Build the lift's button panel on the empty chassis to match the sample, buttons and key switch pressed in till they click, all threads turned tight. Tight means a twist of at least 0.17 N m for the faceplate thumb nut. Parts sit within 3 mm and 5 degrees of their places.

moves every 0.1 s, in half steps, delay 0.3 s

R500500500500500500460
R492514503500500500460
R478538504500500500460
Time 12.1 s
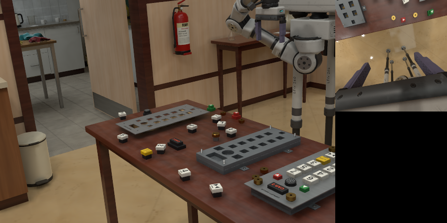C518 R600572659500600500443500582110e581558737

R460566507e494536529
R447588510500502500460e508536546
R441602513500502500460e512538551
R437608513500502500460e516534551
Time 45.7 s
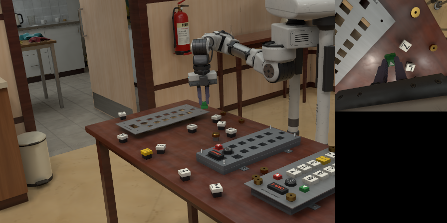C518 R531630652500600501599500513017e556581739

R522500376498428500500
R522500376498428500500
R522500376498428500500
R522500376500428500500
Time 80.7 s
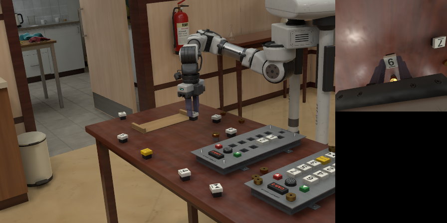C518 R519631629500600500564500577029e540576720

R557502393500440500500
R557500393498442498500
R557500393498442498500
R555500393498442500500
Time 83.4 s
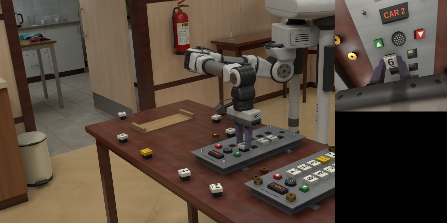C518 R556642563499600500444500583029e525584648

R498530500
hold
hold
hold
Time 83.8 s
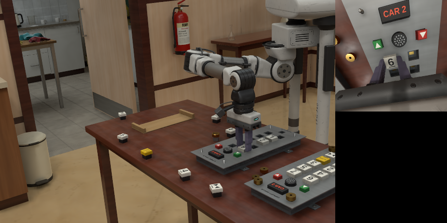C518 R556643563499600500444500583029e525585648

R500516500
R500502500502500498510
R500500502
hold
hold
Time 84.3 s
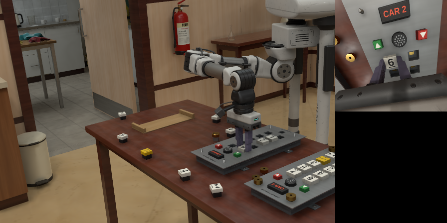C518 R556643563499600500444500583029e525585649

hold
hold
R500496500
R500474498
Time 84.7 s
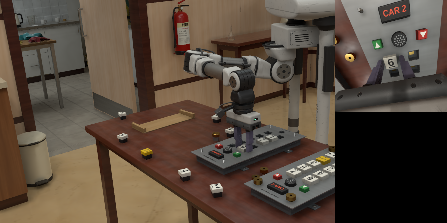C518 R556644563500600500444500583039e525585649

R494452501500504502509
R466442507500518500500
R433446514500536500500
R404468522500552500500
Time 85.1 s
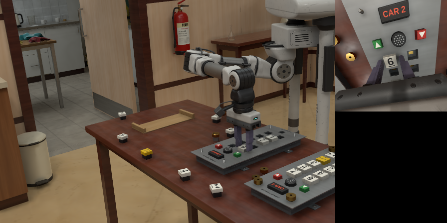C518 R556643563500600500444500583039e525584649

R390490523500560500500
R382500526500564500500
R382502526500564500500
R382502526500564500500
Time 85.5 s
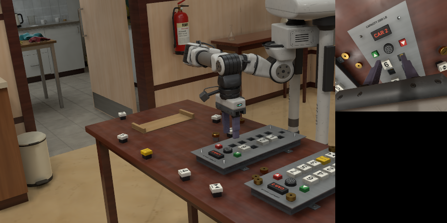C518 R547631565500600500461500592048e525579655

R382502524500564502500
R382500524502564502500
R382500526502564502500
R382502526500564502500
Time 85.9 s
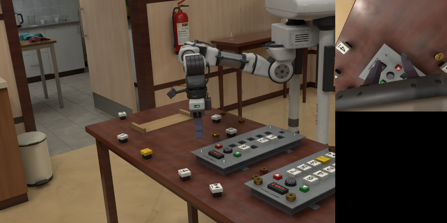C518 R521631570501600500508500600048e524579661

R384504524500562502500
R401514518500554502500
R425528514500542502500
R456540508500524502500
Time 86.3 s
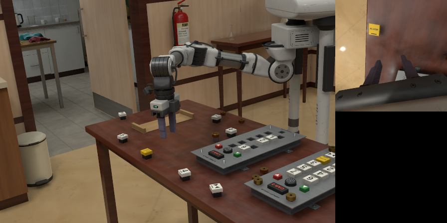C518 R492631576501600500559499581048e524580660

R484542501
R498528498
R500510500
hold
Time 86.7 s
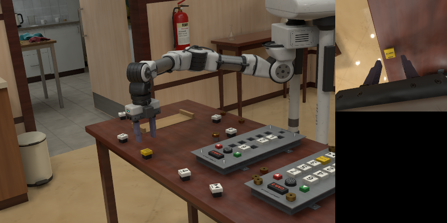C518 R475635579500600500581499559048e524584655

hold
R500516500500502500500
R498532500
R498538502
